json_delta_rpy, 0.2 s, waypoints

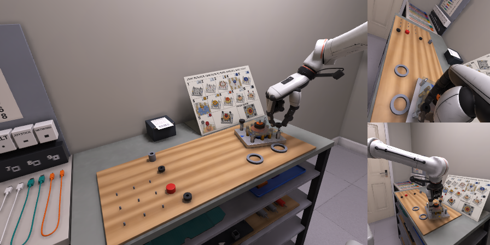R 493 -319 903, 1 0 -100, 70 71 0, 9, tips 22 46 177, 22 88 178, 10 64 89, -15 61 79, -31 60 72. Base. Camera 187 414 1257, 71 -56 -42, -65 -76 -8

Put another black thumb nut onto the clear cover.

{"arm": {"position": {"x": -0.8, "y": -0.2, "z": -0.4}, "rotation": {"roll": 0.2, "pitch": -0.1, "yaw": 0.0}, "grip": 0.00, "thumb": {"thumb_x": 0.8, "thumb_y": 6.2, "thumb_z": -1.4}, "index": {"index_x": 0.7, "index_y": -6.0, "index_z": -1.5}, "middle": {"middle_x": -0.1, "middle_y": 0.0, "middle_z": -0.1}, "ring": {"ring_x": -0.4, "ring_y": 0.5, "ring_z": -0.4}, "little": {"little_x": 1.1, "little_y": -0.8, "little_z": 0.7}}, "base": {"forward": -0.1, "left": 0.0, "turn_left": 0.0}}
